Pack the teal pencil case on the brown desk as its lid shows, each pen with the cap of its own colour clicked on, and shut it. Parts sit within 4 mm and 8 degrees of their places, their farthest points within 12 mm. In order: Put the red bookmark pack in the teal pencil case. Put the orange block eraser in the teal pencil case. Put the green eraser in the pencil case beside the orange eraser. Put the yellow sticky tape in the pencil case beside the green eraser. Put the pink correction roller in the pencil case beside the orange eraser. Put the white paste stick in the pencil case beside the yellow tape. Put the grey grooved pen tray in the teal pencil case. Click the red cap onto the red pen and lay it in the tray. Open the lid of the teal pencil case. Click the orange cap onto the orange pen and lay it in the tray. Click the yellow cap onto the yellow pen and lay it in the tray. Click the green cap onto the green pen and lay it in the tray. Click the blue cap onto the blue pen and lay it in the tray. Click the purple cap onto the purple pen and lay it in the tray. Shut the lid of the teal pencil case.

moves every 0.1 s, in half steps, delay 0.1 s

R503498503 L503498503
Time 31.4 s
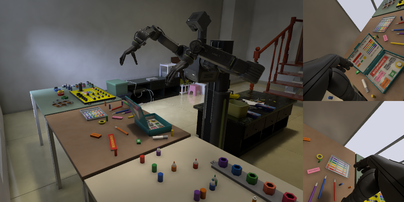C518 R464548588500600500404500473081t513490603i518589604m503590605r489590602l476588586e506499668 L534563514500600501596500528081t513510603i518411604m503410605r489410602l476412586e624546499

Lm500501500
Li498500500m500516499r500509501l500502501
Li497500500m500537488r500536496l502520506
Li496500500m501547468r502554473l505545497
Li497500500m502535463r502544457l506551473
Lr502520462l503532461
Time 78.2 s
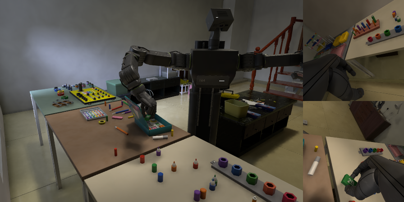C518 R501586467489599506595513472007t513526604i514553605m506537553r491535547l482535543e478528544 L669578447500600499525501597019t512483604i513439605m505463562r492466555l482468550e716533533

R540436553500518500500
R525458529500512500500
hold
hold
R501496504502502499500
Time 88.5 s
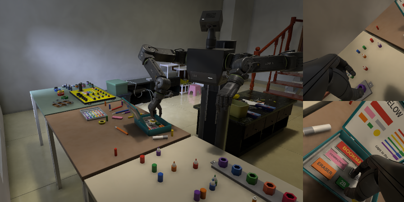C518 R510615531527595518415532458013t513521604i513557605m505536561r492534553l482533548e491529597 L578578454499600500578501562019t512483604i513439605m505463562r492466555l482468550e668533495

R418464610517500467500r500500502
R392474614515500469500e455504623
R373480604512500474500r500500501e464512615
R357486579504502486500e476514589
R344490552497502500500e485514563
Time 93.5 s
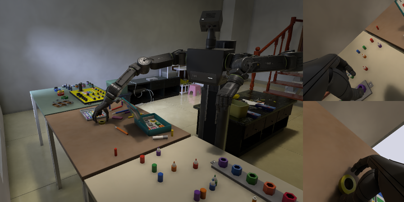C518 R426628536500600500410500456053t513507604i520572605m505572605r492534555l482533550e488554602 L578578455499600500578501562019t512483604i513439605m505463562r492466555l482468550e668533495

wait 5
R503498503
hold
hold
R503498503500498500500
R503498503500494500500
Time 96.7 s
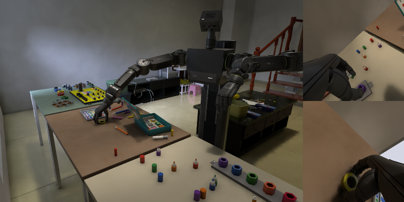C518 R426629536500600500419500442038t513515604i520565605m505566605r492534554l482533549e487555605 L578578455499600500578501562019t512483604i513439605m505463562r492466555l482468550e668533495

Rt500506500i500497500m500497500r500500499l500500499
Rt501513498i500497499m500497499l501500498
R503490503m500496499r500500497l501500498
R501474502t501512497i499493499m500493498l501500498
R503448503500498500500t501511498r500500498l500500498
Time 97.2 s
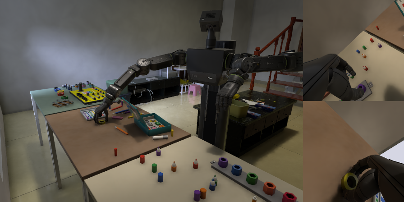C518 R426628536500600500419500442035t513517604i520564605m505565605r492534553l483533548e487555606 L578578455499600500578501562019t512483604i513439605m505463562r492466555l482468550e668533495

R503424503500496500500r500500498l500500498
R505398509500490497500m500493499r500500498l500500498e482438531
R511374519503484495500
R523362539509478489500r500500498l500500498
R541358560513474484500
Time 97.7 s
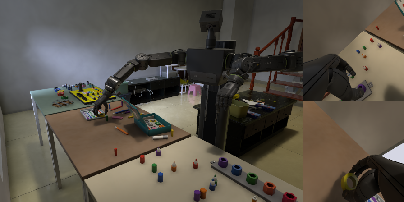C518 R427612537501600501422501437035t513516604i520563605m505563605r492534550l482533545e483542614 L578578455499600500578501562019t512483604i513439605m505463562r492466555l482468550e668533495

R562370578519470479500
R585390593523466478500r500501498l500501499e494434603
R610418598523464478500e498448605
R632448595524464479500e504460602
R649478581520464483500e506478593
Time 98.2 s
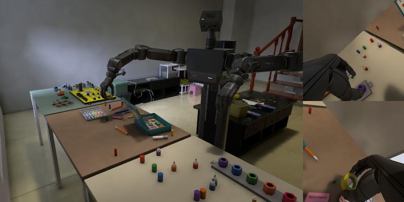C518 R441590553511598514438518424035t513516604i520563605m505563605r492535548l482534543e481530634 L578578455499600500578501562019t512483604i513439605m505463562r492466555l482468550e668533495

R660504560516464488500e506494574
R666528536508464493500t500512498r499501499l500501500e505502551
R667546510499464498500
R663558487491464502500
R657568465483464504500
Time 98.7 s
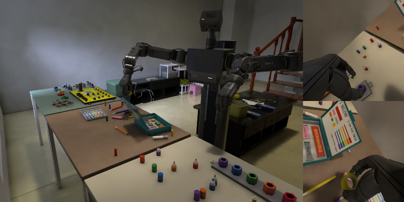C518 R471592561511597524458526413035t513516604i520563605m505563605r491535547l482535543e482530645 L578578455500600500578501562019t512483604i513439605m505463562r492466555l482468550e668533495

R648574449475464505500
R638580434471464506500e491532437
R623582428468464506500e491540426
R605582428469462503500
R578574443473466502500
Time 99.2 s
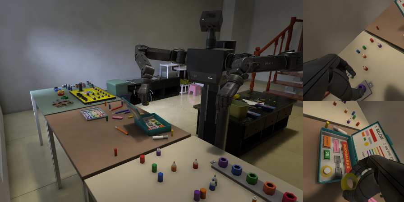C518 R497607550501600510479510403035t512516604i520563605m505563605r491535547l482535543e481536635 L578578455500600500578501562019t512483604i513439605m505463562r492466555l482468550e668533495

R548566464482474500500
R524550485489484499500
R510532497
R503516500
hold
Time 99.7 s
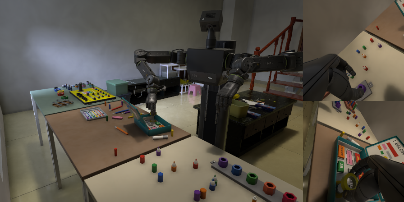C518 R505617544500600500493500400035t512516604i520563605m505563605r491535547l482535543e480543631 L578578455500600500578501562019t512483604i513439605m505463562r492466555l482468550e668533495

hold
hold
hold
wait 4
R498516504
R497532505
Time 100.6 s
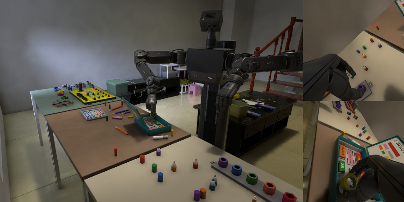C518 R505618543500600499493499400035t512516604i520563605m505563605r491535547l482535543e480543631 L578578455499600500578501562019t512483604i513439605m505463562r492466555l482468550e668533495

R498546507
R500548506
R501542504
R501532504
hold
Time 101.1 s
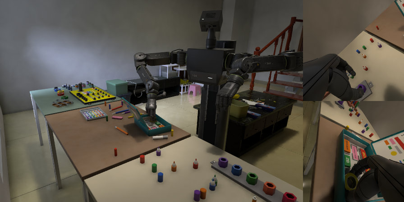C518 R505627544500600500493500400035t512516604i520563605m505563605r491535547l482535543e480549630 L578578455499600500578501562019t512483604i513439605m505463562r492466555l482468550e668533495

hold
hold
hold
hold
R500500500t501506499i500497500m500497499 Lt501503500i500497500
Rt499500500i500499500m500499500
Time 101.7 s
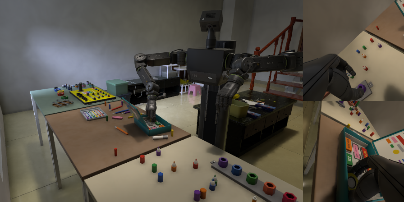C518 R505628544500600500493500400035t512515604i520563605m505564605r491535547l482535543e481549630 L578578455499600500578501562020t512483604i513438605m505463562r492466555l482468550e668533495

R500500497t500499500i500501500m500501500 L504498505500506500500t500503500
Rt500499500i500502500m500502500 L508500506501514502500
Rt500498500i500503500m500503500 L513502510504526502500
R500496500t500498500i500503500m500503500 L519504510505536503500
R500482500t500498500 L522504510505544503500
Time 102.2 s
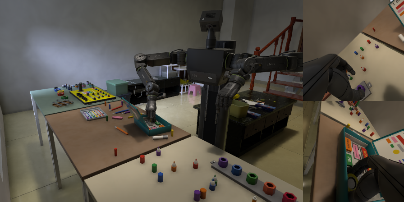C518 R504628544500600500493500400042t512512604i520566605m505567605r491535547l482535543e481549629 L580578456499600502586500551024t513486604i513436605m505463562r492466555l482468550e670534496

R502464499t500498500e499472496 L523504512505546503500
R502444499r500500501 L518502511505538503500
R500426497500504500500r500499502l500499502 L513502510504530502500
R485406495500516500500t501500500r500499505l500499503 L508500506
R467388492500528500500r500500504l501498503
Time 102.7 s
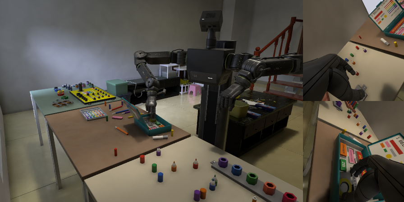C518 R503615543500600499489499401044t512511604i520567605m505568605r491534550l481534545e480543630 L583579457498600505595501531024t513486604i513436605m505463562r492466555l482468550e672536497

R440378488501538502500r500500502l501499504
R416374485501542502500r500500502e504436517
R398376482500542500500e508436509
R391378483500542500500r500500502l500500502e508442506
R396388484500538500500r500500502
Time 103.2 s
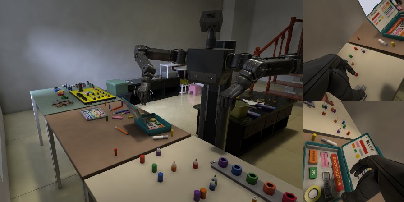C518 R488594539500600500465500406044t513511604i520567605m505568605r491534553l482533549e481531633 L583579457498600505595500530024t513486604i513436605m505463562r492466555l482468550e672536497

R410398488500534500500
R431420491500526500500
R451440495500520500500r500499501
R472464498
hold
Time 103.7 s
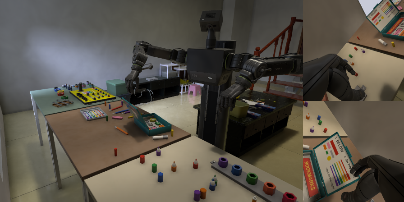C518 R475579537500600500449500414044t513511604i520567605m505568605r491534555l482533550e482526633 L583579457498600505595500530024t513486604i513436605m505463562r492466555l482468550e672536497

R496492501
hold
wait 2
B500500498
B502499492
B504498482
